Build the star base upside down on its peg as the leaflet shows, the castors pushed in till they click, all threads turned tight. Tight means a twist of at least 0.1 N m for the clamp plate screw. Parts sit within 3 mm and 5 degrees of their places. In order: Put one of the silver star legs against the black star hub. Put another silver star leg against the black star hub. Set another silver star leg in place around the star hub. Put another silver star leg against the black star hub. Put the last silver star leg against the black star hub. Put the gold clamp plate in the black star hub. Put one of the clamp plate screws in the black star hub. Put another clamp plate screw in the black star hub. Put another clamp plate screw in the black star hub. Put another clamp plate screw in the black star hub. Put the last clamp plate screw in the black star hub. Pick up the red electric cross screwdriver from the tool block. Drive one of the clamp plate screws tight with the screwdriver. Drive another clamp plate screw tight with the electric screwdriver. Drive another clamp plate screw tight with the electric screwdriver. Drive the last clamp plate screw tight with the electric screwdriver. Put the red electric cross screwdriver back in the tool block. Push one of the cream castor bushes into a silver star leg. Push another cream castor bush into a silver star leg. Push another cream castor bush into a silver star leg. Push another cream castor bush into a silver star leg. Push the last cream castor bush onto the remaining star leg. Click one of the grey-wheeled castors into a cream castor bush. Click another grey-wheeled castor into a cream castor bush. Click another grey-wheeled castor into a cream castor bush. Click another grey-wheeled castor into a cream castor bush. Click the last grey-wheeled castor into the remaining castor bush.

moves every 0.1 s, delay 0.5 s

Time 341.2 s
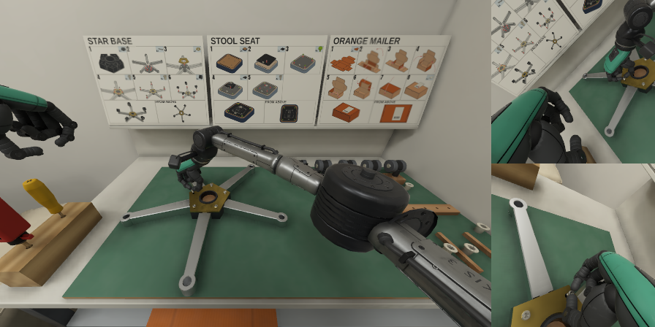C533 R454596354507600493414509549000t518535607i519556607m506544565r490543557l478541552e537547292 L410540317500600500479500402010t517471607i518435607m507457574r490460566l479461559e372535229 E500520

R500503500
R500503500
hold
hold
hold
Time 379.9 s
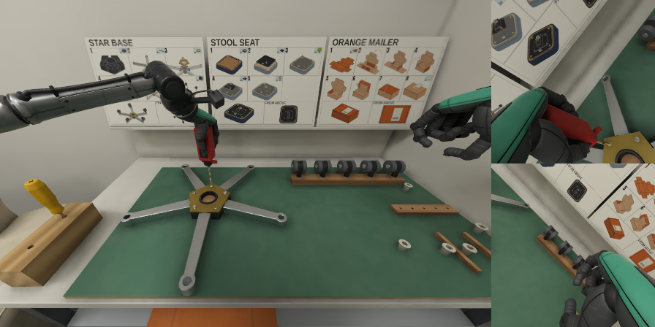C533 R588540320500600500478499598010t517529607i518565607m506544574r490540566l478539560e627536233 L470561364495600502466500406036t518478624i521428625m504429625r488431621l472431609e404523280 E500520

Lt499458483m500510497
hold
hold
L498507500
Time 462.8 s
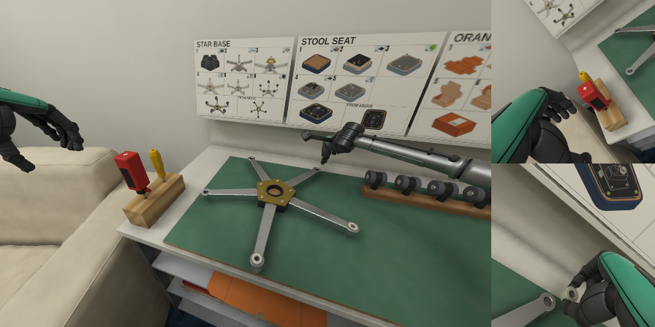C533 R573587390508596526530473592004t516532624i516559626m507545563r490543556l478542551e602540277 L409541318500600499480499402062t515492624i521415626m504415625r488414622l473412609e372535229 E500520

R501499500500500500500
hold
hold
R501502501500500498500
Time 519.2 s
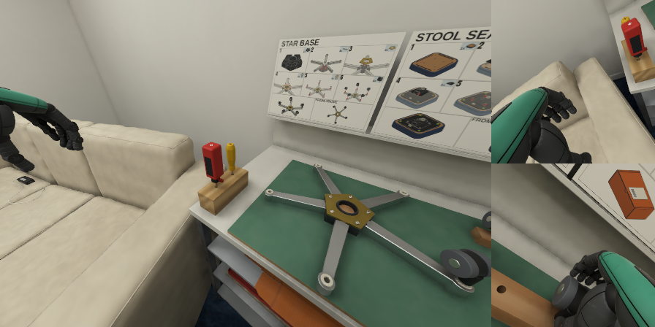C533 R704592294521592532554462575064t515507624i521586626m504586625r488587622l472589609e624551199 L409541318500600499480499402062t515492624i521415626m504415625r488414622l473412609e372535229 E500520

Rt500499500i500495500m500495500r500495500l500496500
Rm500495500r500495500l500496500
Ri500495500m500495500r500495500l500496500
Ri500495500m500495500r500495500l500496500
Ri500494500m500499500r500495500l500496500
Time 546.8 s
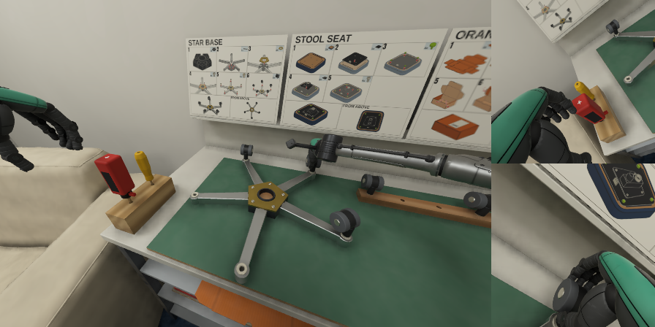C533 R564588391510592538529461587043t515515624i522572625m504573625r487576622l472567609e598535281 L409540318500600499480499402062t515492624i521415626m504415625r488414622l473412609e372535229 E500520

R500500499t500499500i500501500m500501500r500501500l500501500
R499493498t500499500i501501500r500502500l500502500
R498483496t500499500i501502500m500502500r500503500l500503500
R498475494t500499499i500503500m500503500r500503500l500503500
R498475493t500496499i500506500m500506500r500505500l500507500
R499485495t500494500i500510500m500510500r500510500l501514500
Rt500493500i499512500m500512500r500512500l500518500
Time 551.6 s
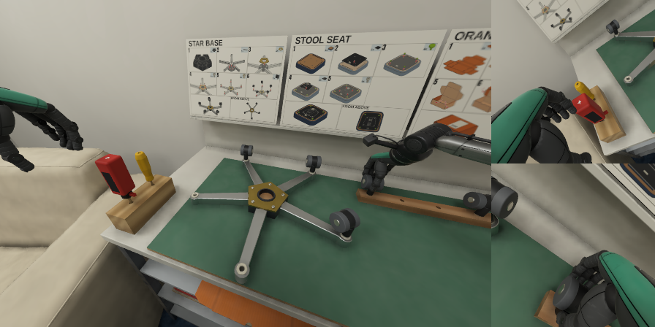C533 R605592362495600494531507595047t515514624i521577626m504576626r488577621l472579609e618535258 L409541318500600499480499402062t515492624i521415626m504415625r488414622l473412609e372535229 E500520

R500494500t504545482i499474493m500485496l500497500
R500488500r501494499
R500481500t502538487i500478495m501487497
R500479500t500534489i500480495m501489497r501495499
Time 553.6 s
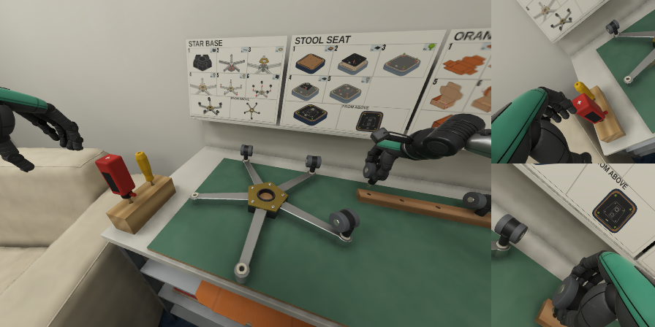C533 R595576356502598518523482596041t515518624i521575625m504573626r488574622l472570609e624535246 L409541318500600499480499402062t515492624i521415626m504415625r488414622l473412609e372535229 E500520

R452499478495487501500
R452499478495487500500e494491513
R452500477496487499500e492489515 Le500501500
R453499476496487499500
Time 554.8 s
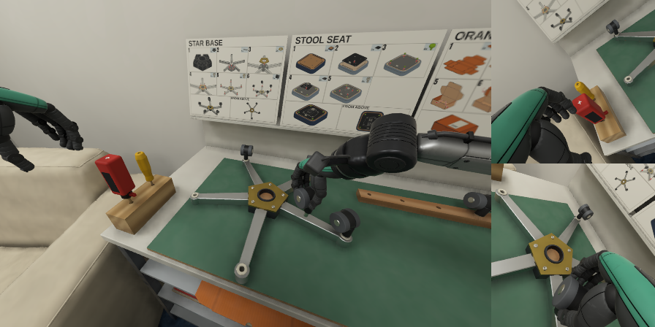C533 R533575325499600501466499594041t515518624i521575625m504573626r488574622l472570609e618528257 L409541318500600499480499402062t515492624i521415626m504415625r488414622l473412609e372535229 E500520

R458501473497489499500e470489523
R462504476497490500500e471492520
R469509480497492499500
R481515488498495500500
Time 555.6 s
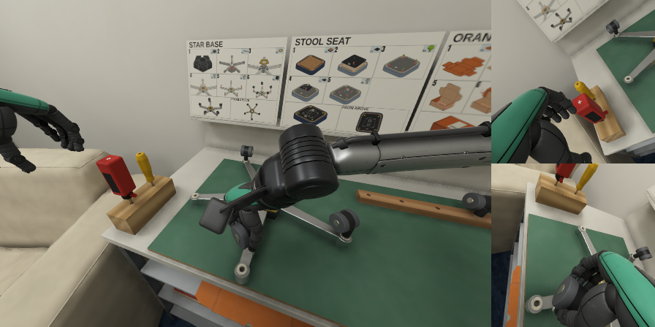C533 R496577301505600492436510576041t515518624i521575625m504573626r488574622l472570609e596518278 L409541318500600499480499402062t515492624i521415626m504415625r488414622l473412609e372535229 E500520

hold
R499502499
R498505498
R499506498
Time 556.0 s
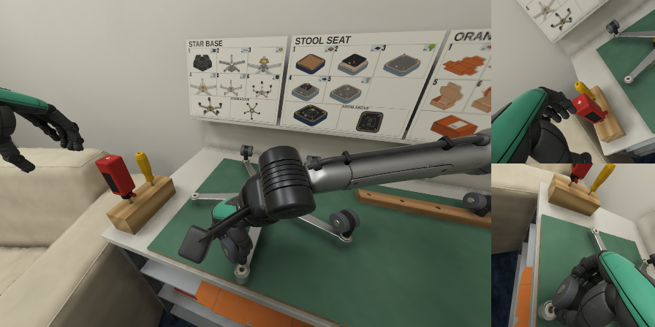C533 R493583298506599491434511574041t515518624i521575625m504573626r488574622l472570609e591520281 L409541318500600499480499402062t515492624i521415626m504415625r488414622l473412609e372535229 E500520

R500506499
R500506500
R500506500
R500504500
hold
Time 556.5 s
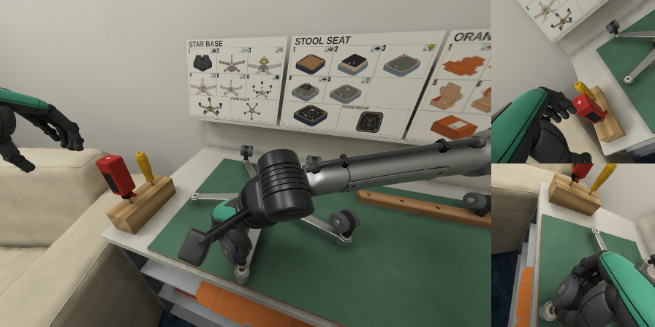C533 R492584298506599491434511574041t515518624i521575625m504573626r488574622l472570609e591520282 L409541318500600499480499402062t515492624i521415626m504415625r488414622l473412609e372535229 E500520

hold
hold
R499499500
R497500501
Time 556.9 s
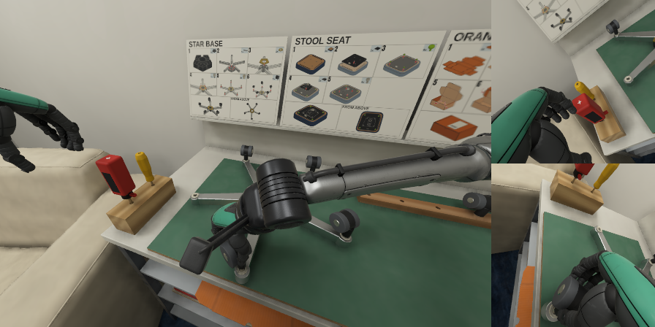C533 R492587298506599491434511574041t515518624i521575625m504573626r488574622l472570609e590522283 L409541318500600499480499402062t515492624i521415626m504415625r488414622l473412609e372535229 E500520

R497504501
R499508500
R500510499e499500501
R500509499e499500501
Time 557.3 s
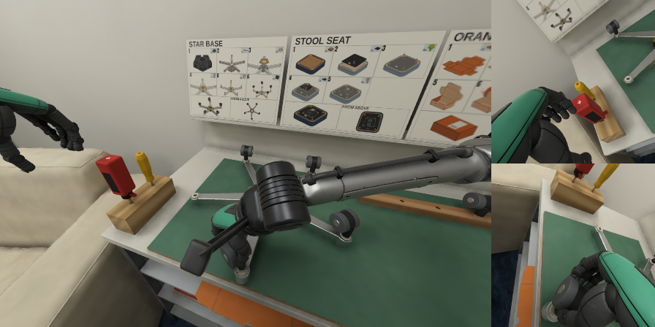C533 R492587298506599491434511574041t515518624i521575625m504573626r488574622l472570609e590522283 L409541318500600499480499402062t515492624i521415626m504415625r488414622l473412609e372535229 E500520

R500510499
R501513500
R501513500499500500500t505545482i499475493m500486495
R501512500
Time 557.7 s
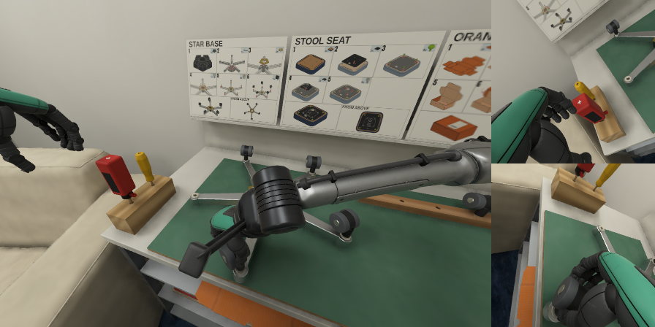C533 R491590298506599491434511574041t515518624i521575625m504573626r488574622l472570609e589523284 L409541318500600499480499402062t515492624i521415626m504415625r488414622l473412609e372535229 E500520

R501507499
R502502499
R501499499
R501496499
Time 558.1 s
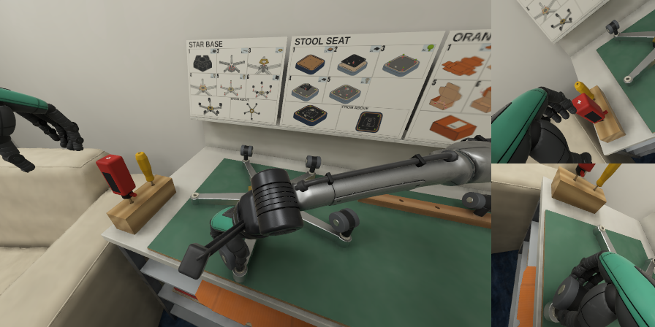C533 R491590299506599491434511574041t515517624i521574625m504573625r488574621l472570609e589522284 L409541318500600499480499402062t515492624i521415626m504415625r488414622l473412609e372536230 E500520

R501495499
hold
hold
hold
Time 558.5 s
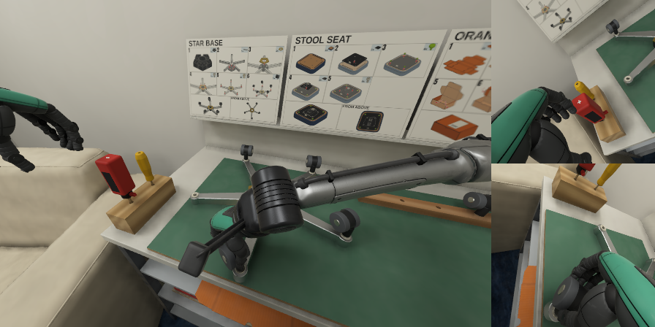C533 R491590298507599490434512574041t515518624i521574625m504573625r488574621l472570609e589522284 L409541318500600499480499402062t515492624i521415626m504415625r488414622l473412609e372535229 E500520

R500500499t502525494i500487497m500493498r500497499
Rt500501500i500499500m500499500r500499500
R500492499t500499500i500501500m500501500r500501500l500501500
R500483500t500499500i500501500m500501500r500502500l500502500
R500476500t501499500i500502500m500502500r500502500l500503500
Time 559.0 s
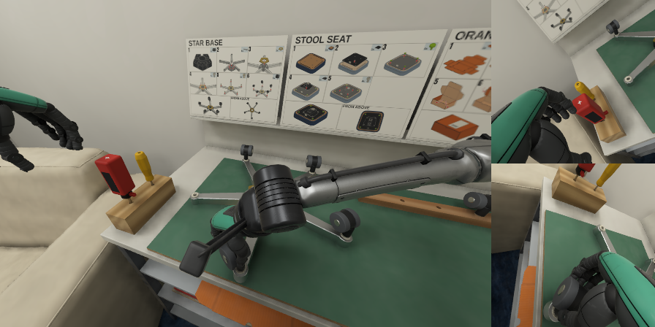C533 R491589298506599490433512574041t515518624i521574625m503573625r488574622l472570609e589522283 L409540318500600499480499402062t515492624i521415626m504415625r488414622l473412609e372535229 E500520

R500475499t501496500i500504500m500504500r500504500l500506500e500488495
R500484499t501493500i500509500m500509500r500509500l500513500e499489496
Rt500490500i500512500m500512500r500513500l500516500e499497499
Rt500493500i500508500m501509500r500509500
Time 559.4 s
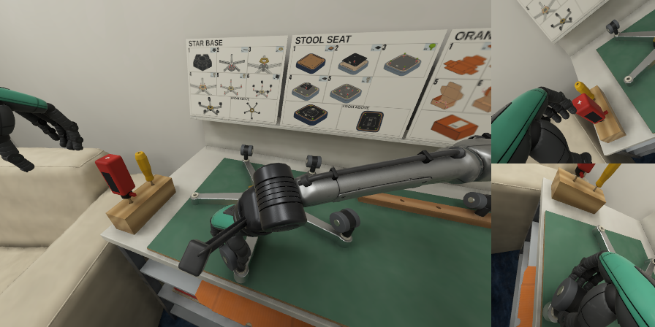C533 R491587298506599490433511574045t514515624i521576626m503575626r487575622l472571609e590522283 L409541318500600499480499402062t515492624i521415626m504415625r488414622l473412609e372535229 E500520

Ri500503500r500504500l501505499
hold
hold
R513492503500502500500t500502500i500499500m500499500r500499500l499504499
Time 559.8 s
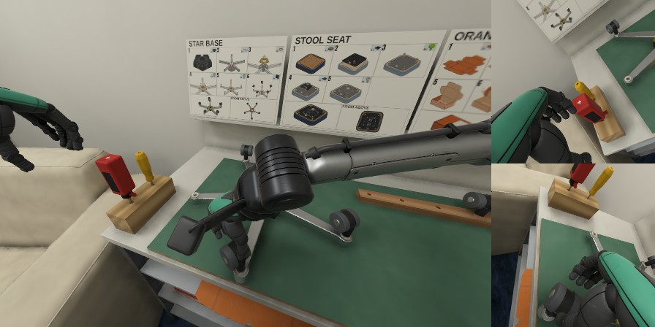C533 R491579298506599491434511574055t515511624i521582626m503581626r487582622l472581610e590517281 L409541318500600499480499402062t515492624i521415626m504415625r488414622l473412609e372535229 E500520

R527486506500504500500
R540489509501506500500l499504499
R549495510501508500500r500499500l500500499e539507469
R553499511500509500500l500499500e539511465
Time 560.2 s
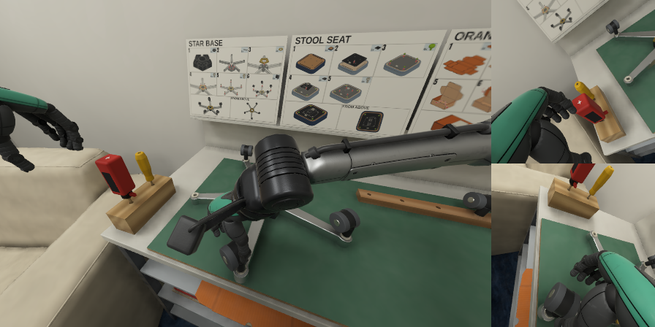C533 R491579298506599490434511574067t515506624i521587626m504587625r487588622l473586610e590518281 L409541318500600499480499402062t515492624i521415626m504415625r488414622l473412609e372535229 E500520

R553500512500509499500l500499500e537515464
R553500512500508499500e532517463
R553500511500508499500e528515461
R553500511500509499500
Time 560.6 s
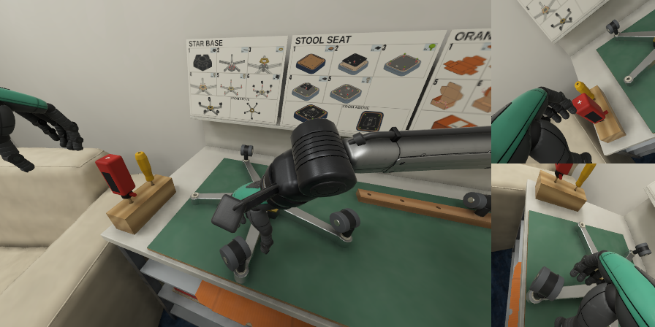C533 R504575301505599491439510579064t515507624i521587626m504587626r487587622l472590609e599519275 L409541318500600499480499402062t515492624i521415626m504415625r488414622l473412609e372535229 E500520

R553499512501509499500
R553500512501509500500
R553500512500509500500
R553500512500509499500
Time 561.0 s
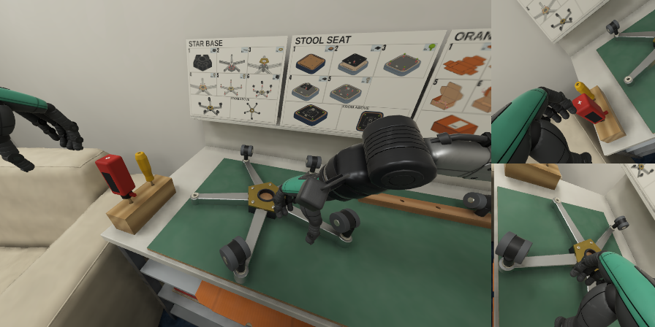C533 R527575307504599491450510586064t515507624i521587626m504586626r487587622l472589609e616525259 L409541318500600499480499402062t515492624i521415626m504415625r488414622l473412609e372535229 E500520

R553500512500508499500
R553500511501508499500
R553499511501509499500
R553500512500509499500
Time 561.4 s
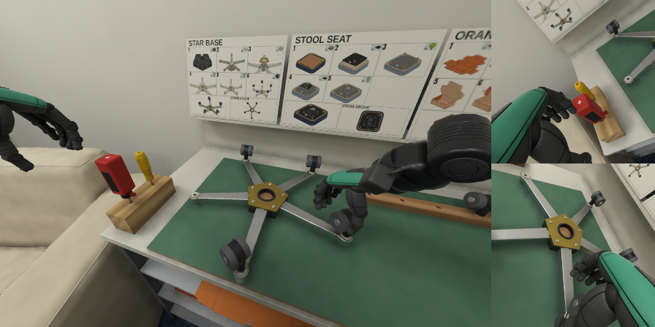C533 R550575312502600491462509592064t515507624i521587626m504586626r487587622l472589609e625533243 L409540318500600499480499402062t515492624i521415626m504415625r488414622l473412609e372535229 E500520

R553500512500509500500
R553500512501509500500
R553500511501509499500
R552499511501509499500
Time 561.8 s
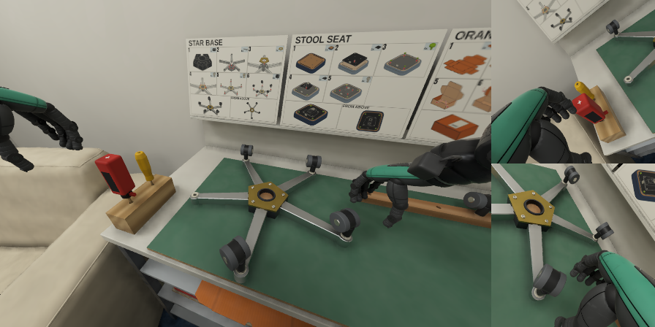C533 R573575317502600492474509596064t515507624i521587626m504586626r487587622l472589609e628539231 L409540318500600499480499402062t515492624i521415626m504415625r488414622l473412609e372535229 E500520

R552499512501509499500
R553500512501508499500
R553500512501508499500
R552500511501509500500
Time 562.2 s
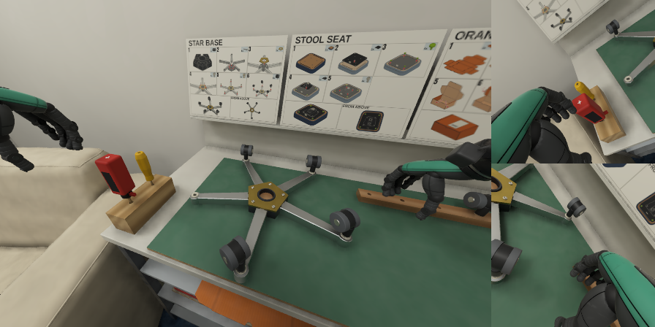C533 R596575323500600492487508599064t515507624i521587626m504586626r487587622l472589609e628541225 L409540318500600499480499402062t515492624i521415626m504415625r488414622l473412609e372535229 E500520

R552499511501509500500
R553499512501509499500
R552500512501509499500
R552500512501509499500e498492521
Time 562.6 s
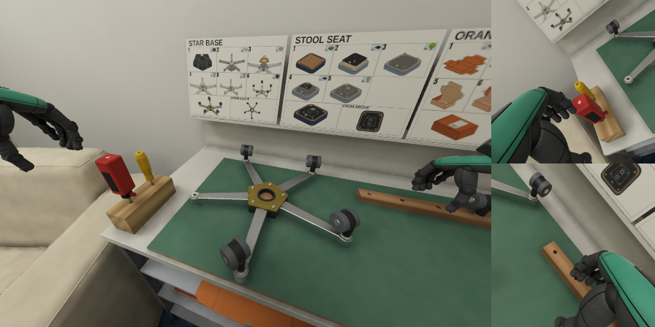C533 R619575328500600493500507600064t515507624i521587626m504586626r487587622l472589609e628541224 L409540318500600499480499402062t515492624i521415626m504415625r488414622l473412609e372535229 E500520

R552500512501509499500e495488525 Le500499499
R550500512501508499500
R546502511501508499500
R536509509501506499500
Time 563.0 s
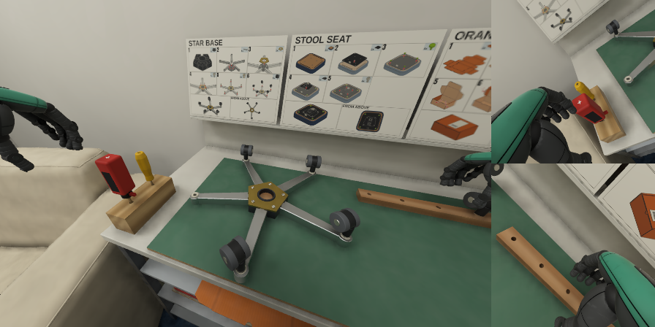C533 R642575333498600494513507599064t515507624i521587626m504586626r487587622l472589609e628540229 L409540318500600499480499402062t515492624i521415626m504415625r488414622l473412609e372535229 E500520

R525513507501504499500
R513509503
R504502501500501499500
hold
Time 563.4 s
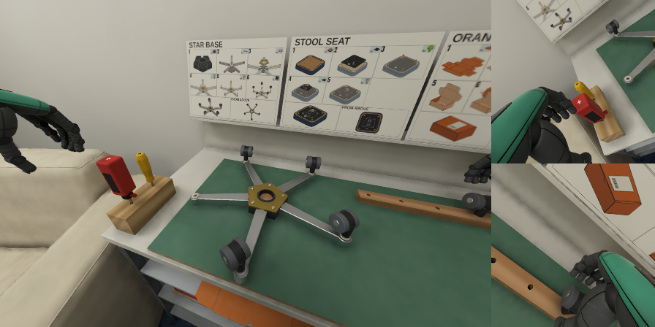C533 R664576338497600494526506596064t515507624i521587626m504586626r487587622l472589609e626536240 L409541318500600499480499402062t515492624i521415626m504415625r488414622l473412609e372536230 E500520

hold
hold
hold
R500508500
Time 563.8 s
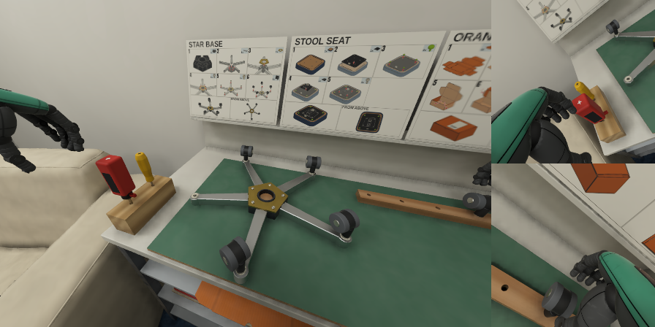C533 R674580340497600495531505595064t515507624i521587626m504586626r487587622l472589609e622536250 L409541318500600499480499402062t515492624i521415626m504415625r488414622l473412609e372536229 E500520

R499515500500500501500
R500517500500500502500
R500515500
R500513500
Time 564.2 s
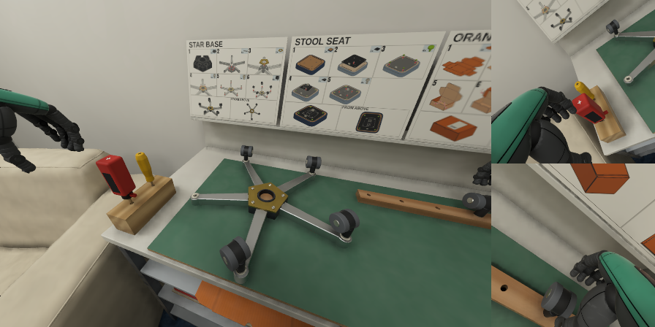C533 R674580341498600495531505595064t515507624i521587626m504586626r487587622l472589609e622536250 L409541318500600499480499402062t515492624i521415626m504415625r488414622l473412609e372536229 E500520

R500512499
R500512499
R500511500
R500507500
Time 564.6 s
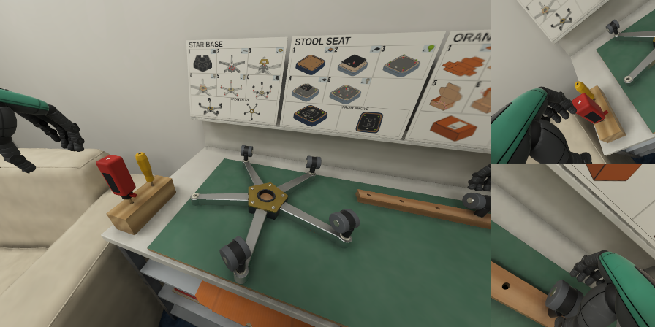C533 R674586341496600495531506595064t515507624i521587626m504586626r487587622l472589609e622537250 L409541318500600499480499402062t515492624i521415626m504415625r488414622l473412609e372536229 E500520

hold
hold
hold
Rt500506500i500496500m500495500r500495500l500494500
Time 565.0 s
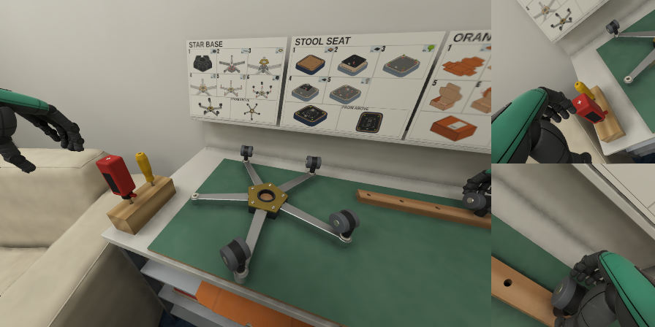C533 R673591341496600495531506595064t515507624i521587626m504586626r487587622l472589609e622539250 L409541318500600499480499402062t515492624i521415626m504415625r488414622l473412609e372536229 E500520

hold
Ri500496500m500495500r500495500l500495500
Rt500504500i500495500m500495500r500495500l500495500
Rt500504500i500495500m500495500r500495500l500494500
Rt500504500i500495500m500495500r500495500
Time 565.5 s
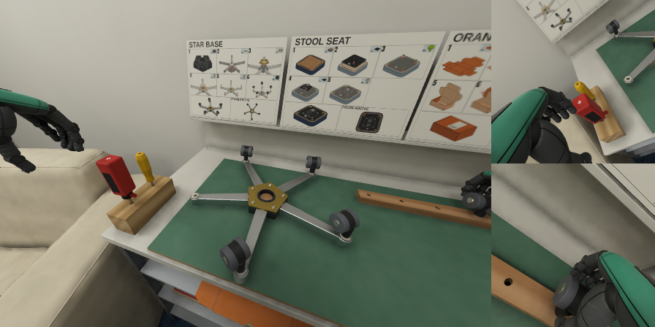C533 R673593341496600495531506595064t515507624i521587626m504586626r487587622l472589609e622540250 L409541318500600499480499402062t515492624i521415626m504415625r488414622l473412609e372536229 E500520

Rt500499500i500495500m500494500r500495500l500495500
Rt500499500i500499500m500499500r500499500
Rt501518498i500492499m500496499r500498499
Rt503537491i500485497m500493498r500496499
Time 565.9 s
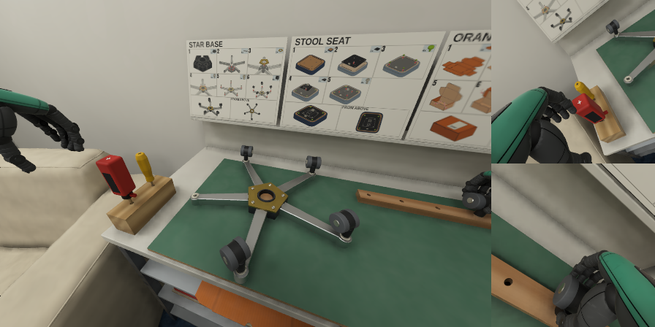C533 R673593341496600495531506595051t515514624i521581626m504580626r487580622l472581609e622540250 L409541318500600499480499402062t515492624i521415626m504415625r488414622l473412609e372536229 E500520

Rt504547483i500477494m500488496r500494499
hold
R500497501t503545482i499473493m500484496r501493499l500496500
R500492501
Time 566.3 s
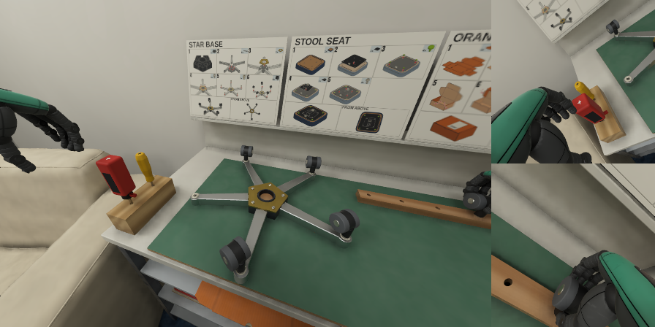C533 R673593341496600495531506595049t515513624i521577626m504576626r487577622l472575609e622540250 L409541318500600499480499402062t515492624i521415626m504415625r488414622l473412609e372536229 E500520

R500485501
R500478501t502545482r501494499
R500480501
hold
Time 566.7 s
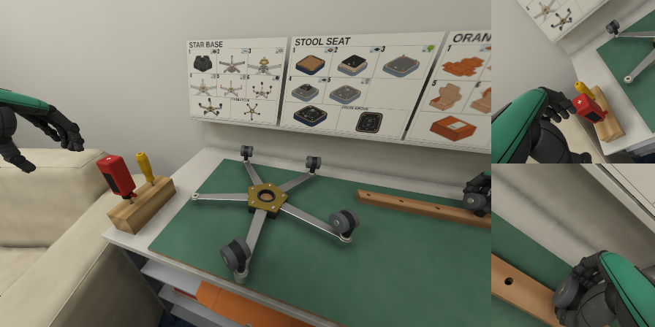C533 R673592340496600495531506595042t517519624i521577625m504576625r487577621l472575609e623540250 L409541318500600499480499402062t515492624i521415626m504415625r488414622l473412609e372536230 E500520

Rt501539486i500478494m501488496r500495499
R500499500t500535489i500480496m501489497
Rt500539486i500478494m501488496
R493494500t501545482i500474493m501486496r501494499
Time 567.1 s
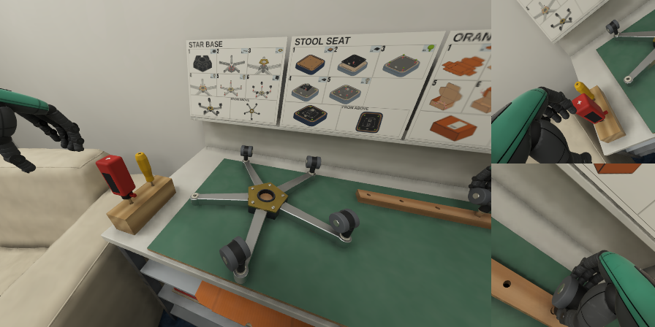C533 R673586341496600495531506595041t517519624i520576625m504574626r488575621l472571609e622538250 L409541318500600499480499402062t515492624i521415626m504415625r488414622l473412609e372536229 E500520

R482487501500499500500
R468485502500497500500
R455491503499495500500
R448496504499495500500
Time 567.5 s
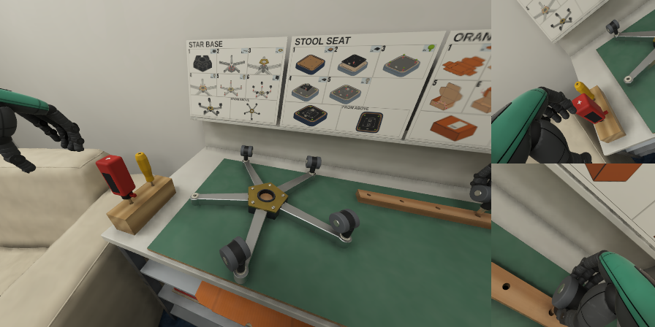C533 R673585341496600495531506595042t517518625i520576625m504574626r487575621l472571609e622538250 L409541318500600499480499402062t515492624i521415626m504415625r488414622l473412609e372536229 E500520

R446499505500495501500
R446499505500495501500
R446499504499495501500
R446500504499495500500
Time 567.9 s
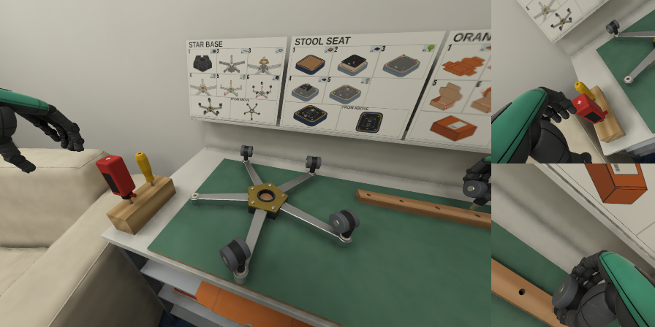C533 R663580341497600495528506596041t516519624i521576625m505574626r488575621l472571609e624537245 L409541318500600499480499402062t515492624i521415626m504415625r488414622l473412609e372536229 E500520

R446500504500495500500
R446499505500495501500
R446499505500495501500e499494510
R446500504499495500500
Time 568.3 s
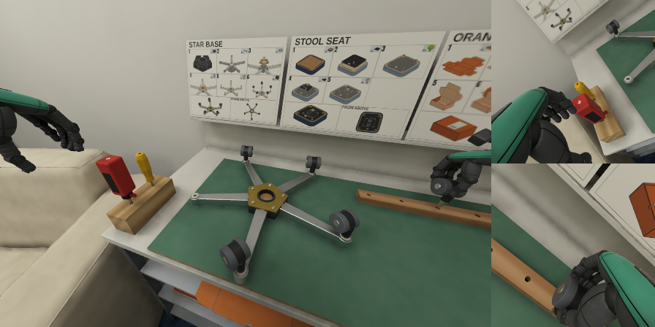C533 R640580343497600494521506598041t516519624i521576625m505574626r488575621l472571609e626538239 L409541318500600499480499402062t515492624i521415626m504415625r488414622l473412609e372536229 E500520

R446498504500495500500
R446500504499495501500
R446500505499495501500
R446499505500495500500
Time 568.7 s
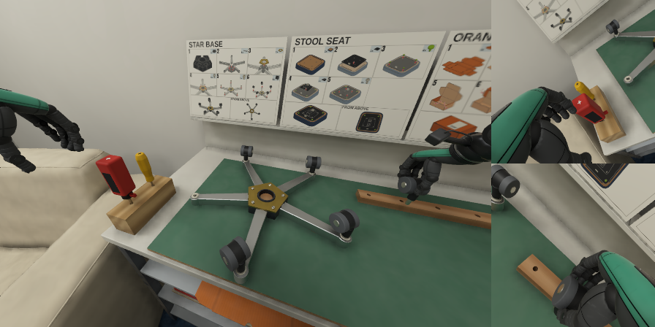C533 R617580345497600494514507599041t516519624i521576625m505574626r488575621l472571609e626538239 L409541318500600499480499402062t515492624i521415626m504415625r488414622l473412609e372536229 E500520

R446499504500495500500e490491522
R446499504500495500500
R446498504500495500500t500545481m500486495
R446500504500495500500
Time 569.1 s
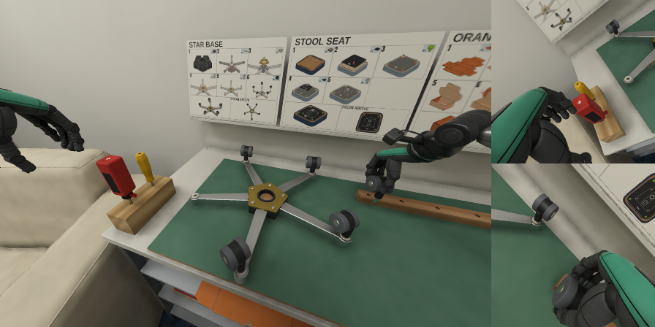C533 R593580347498600492506508600041t516519624i521576625m505574626r488575621l472571609e624536245 L409541318500600499480499402062t515492624i521415626m504415625r488414622l473412609e372536229 E500520

R446500504500495501500e481491527
R446499504500495501500
R447498504500495500500
R447499504500495500500
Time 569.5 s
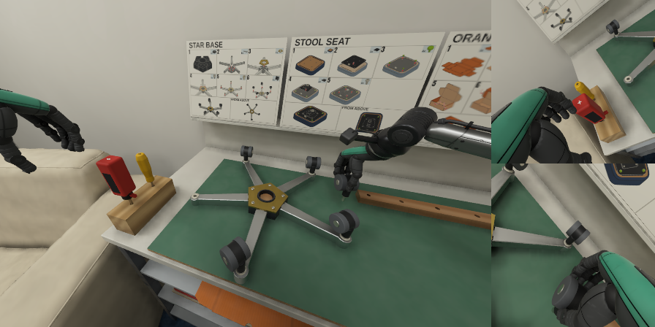C533 R570580349499600492499508600041t516519624i521576625m505574626r488575621l472571609e620533255 L409541318500600499480499402062t515492624i521415626m504415625r488414622l473412609e372536229 E500520

R446500505500495500500
R446499505500495500500e468495526
R446499504500495500500e464493525
R446499504500495500500e464496522
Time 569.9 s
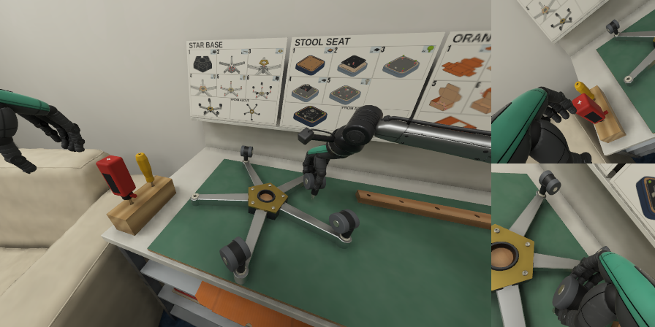C533 R546580350499600492491508599041t514519624i521575625m504574625r488576622l472571609e611530267 L409541318500600499480499402062t515492624i521415626m504415625r488414622l473412609e372536229 E500520

R446499504501495501500e461498521
R447499504501495501500e460498518
R447499504500495500500e457499516
R446499504500495500500t503545482e455502514
